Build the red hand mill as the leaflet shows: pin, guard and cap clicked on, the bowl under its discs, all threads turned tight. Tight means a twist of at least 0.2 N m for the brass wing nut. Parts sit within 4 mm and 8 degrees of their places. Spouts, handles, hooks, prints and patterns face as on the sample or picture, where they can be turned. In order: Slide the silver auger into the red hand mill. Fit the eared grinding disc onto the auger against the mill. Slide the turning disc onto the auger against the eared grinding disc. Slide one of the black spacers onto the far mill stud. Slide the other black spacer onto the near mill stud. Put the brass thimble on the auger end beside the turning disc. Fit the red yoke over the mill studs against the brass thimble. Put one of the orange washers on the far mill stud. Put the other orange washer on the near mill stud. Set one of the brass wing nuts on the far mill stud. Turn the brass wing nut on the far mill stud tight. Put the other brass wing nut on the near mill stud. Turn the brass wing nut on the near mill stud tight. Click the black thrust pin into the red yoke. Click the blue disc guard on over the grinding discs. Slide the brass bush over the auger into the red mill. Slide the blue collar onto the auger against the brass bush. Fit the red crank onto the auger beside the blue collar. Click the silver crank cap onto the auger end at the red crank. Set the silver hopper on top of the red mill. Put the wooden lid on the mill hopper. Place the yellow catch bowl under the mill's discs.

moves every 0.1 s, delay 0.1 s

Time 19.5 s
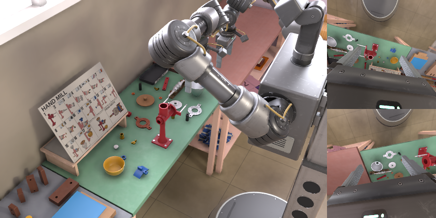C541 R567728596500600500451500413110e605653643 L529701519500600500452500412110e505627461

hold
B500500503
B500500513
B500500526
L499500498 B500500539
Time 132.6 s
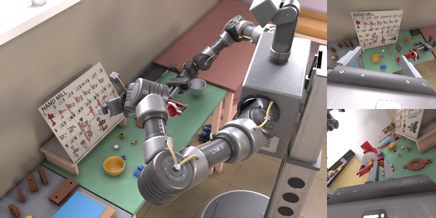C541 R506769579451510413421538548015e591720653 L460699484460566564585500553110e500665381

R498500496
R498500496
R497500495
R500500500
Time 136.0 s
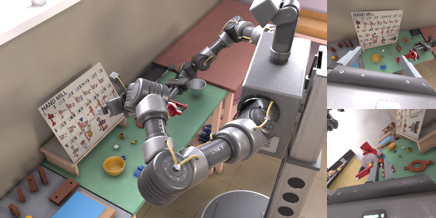C541 R504769578452510413421538548015e590720653 L460699484460566564585500553110e500665381

hold
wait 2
R500500500500500500514
hold
hold
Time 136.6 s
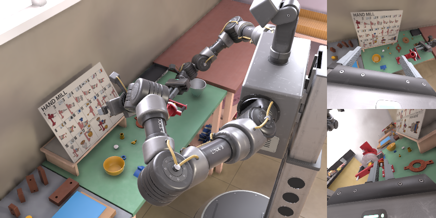C541 R504769578451510413421538548015e590721653 L460699484460566564585500553110e500665381

hold
hold
hold
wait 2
R506500509500500500505
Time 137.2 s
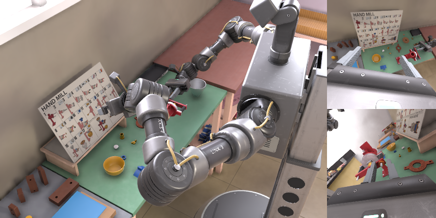C541 R504769578451510413421538548029e590721653 L460699484460566564585500553110e500665381

R511500520
R514502531502500499500
R512504536505500498500
R505506538509500496500
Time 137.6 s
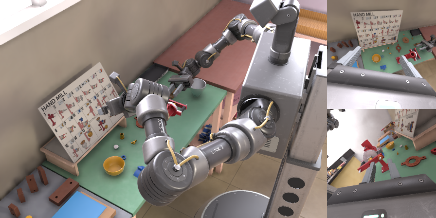C541 R509769587451512413422538549034e595718655 L460699484460566564585500553110e500665381

R498508536512500495500
R494511537515500493500
R492512540517500492500
R492512541518500492500
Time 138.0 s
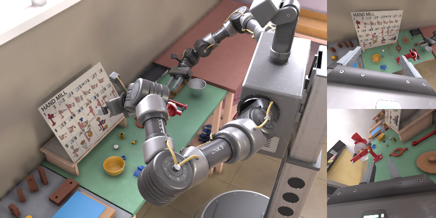C541 R508773604453532418425535556034e596710658 L460699484460566564585500553110e500665381

R493512542518500493500
R493511542517500493500
R493511543517501492500
R493511542518501492500e478478497
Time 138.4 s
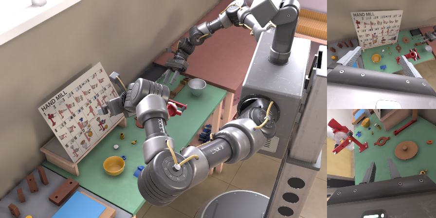C541 R505778622458556429428527564034e591701658 L460699484460566564585500553110e500665381

R493511543518500492500
R493511543517500492500
R493511542517500493500
R494509537516500494500e478494492
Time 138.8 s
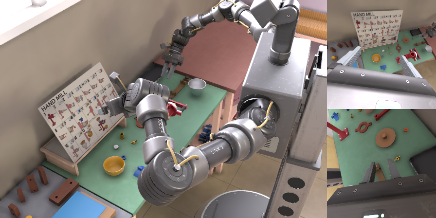C541 R503783641465577446431518570034e581694656 L460699484460566564585500553110e500665381

R495507531513500494500e479499492
R497506522509500495500
R498505514506500497500
R499502507504500499500
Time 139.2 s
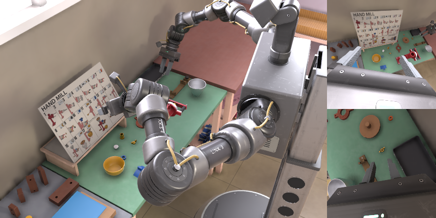C541 R501786653471587460432512573034e572692653 L460699484460566564585500553110e500665381

hold
hold
hold
B500500501
B500500510
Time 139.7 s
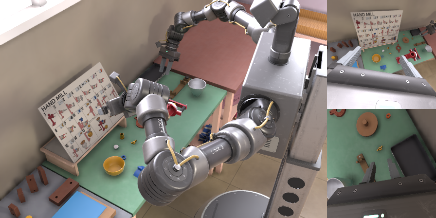C541 R501786654472588462432510573034e571692652 L460699484460566564585500553110e500665381

B500500527
R499500498 L500500498 B500500545
R498499497 B500500557
R498499497 L500500497 B500500561
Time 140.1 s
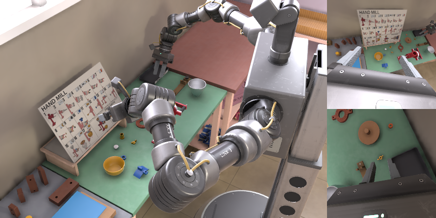C541 R490786646474588460427510568034e560692649 L462699474456566561581500559110e509665373

B500500557
B500500545
B500500530
R501500502 B500500512
